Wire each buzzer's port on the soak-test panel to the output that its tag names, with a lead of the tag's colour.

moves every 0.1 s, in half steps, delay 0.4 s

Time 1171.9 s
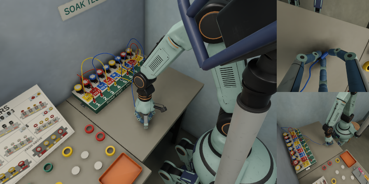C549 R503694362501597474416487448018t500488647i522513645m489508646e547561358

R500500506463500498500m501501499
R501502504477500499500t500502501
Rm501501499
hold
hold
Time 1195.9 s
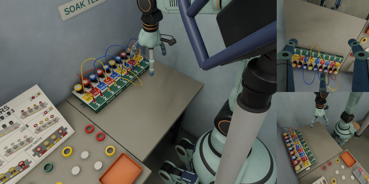C549 R509629398500600501417500444142t500418647i571541647m429541647e573551343

hold
hold
R499500502
hold
hold
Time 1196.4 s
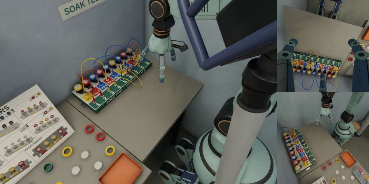C549 R517630391500600500417500444142t500418647i571541647m429541647e583550336

hold
hold
hold
hold
hold
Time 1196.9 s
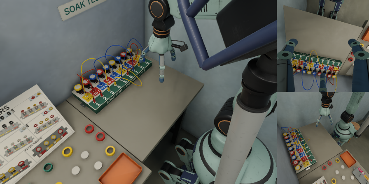C549 R517630391500600500417500444142t500418647i571541647m429541647e582550336

hold
hold
hold
hold
hold
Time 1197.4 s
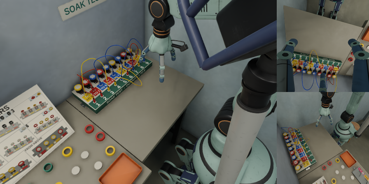C549 R517630391500600500417500444142t500418647i571541647m429541647e582550336

done
